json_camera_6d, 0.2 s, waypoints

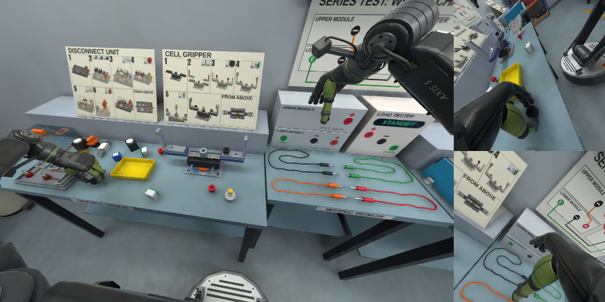R 275 -126 456, 0 72 70, 14 -69 71, 96, tips 15 -12 123, 21 106 124, 4 106 125, -13 107 122, -28 104 102. L -539 116 609, -1 72 69, -99 7 -9, 34, tips 16 -22 124, 23 -71 125, 6 -71 125, -10 -40 66, -21 -39 59. Base. Camera 530, 0 -72 -70
{"right": {"position": [0.275, -0.126, 0.456], "rotation": [-0.989, -0.101, 0.104, 0.145, -0.688, 0.711], "gripper": 0.096, "thumb": [0.015, -0.012, 0.123], "index": [0.021, 0.106, 0.124], "middle": [0.004, 0.106, 0.125], "ring": [-0.013, 0.107, 0.122], "little": [-0.028, 0.104, 0.102]}, "left": {"position": [-0.539, 0.116, 0.609], "rotation": [0.111, 0.688, -0.717, -0.994, 0.072, -0.085], "gripper": 0.034, "thumb": [0.016, -0.022, 0.124], "index": [0.023, -0.071, 0.125], "middle": [0.006, -0.071, 0.125], "ring": [-0.010, -0.040, 0.066], "little": [-0.021, -0.039, 0.059]}, "base": [0.000, 0.000, 0.000]}

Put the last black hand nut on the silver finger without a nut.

{"right": {"position": [0.275, -0.126, 0.456], "rotation": [-0.989, -0.102, 0.103, 0.145, -0.687, 0.712], "gripper": 0.096, "thumb": [0.015, -0.012, 0.123], "index": [0.021, 0.106, 0.124], "middle": [0.004, 0.106, 0.125], "ring": [-0.013, 0.107, 0.122], "little": [-0.028, 0.104, 0.102]}, "left": {"position": [-0.539, 0.116, 0.609], "rotation": [0.109, 0.689, -0.716, -0.994, 0.073, -0.082], "gripper": 0.025, "thumb": [0.015, -0.026, 0.124], "index": [0.023, -0.067, 0.125], "middle": [0.006, -0.067, 0.125], "ring": [-0.010, -0.040, 0.066], "little": [-0.022, -0.039, 0.059]}, "base": [0.000, 0.000, 0.001]}
